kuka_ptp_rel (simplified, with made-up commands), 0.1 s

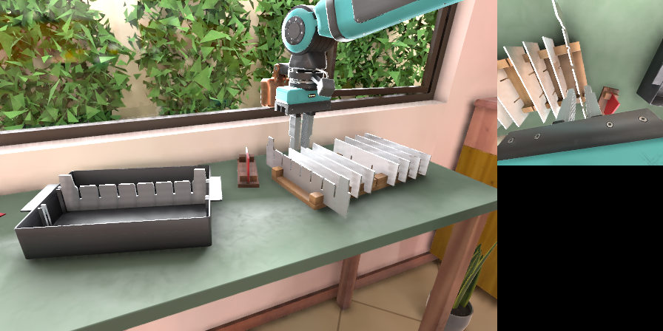R joints -8 -3 111 1 71 12, 608 78 881, 0 1 -100, 7 100 1, 18. Camera 153 513 1103, 76 -50 -41, -55 -84 0

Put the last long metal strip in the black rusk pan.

; hold
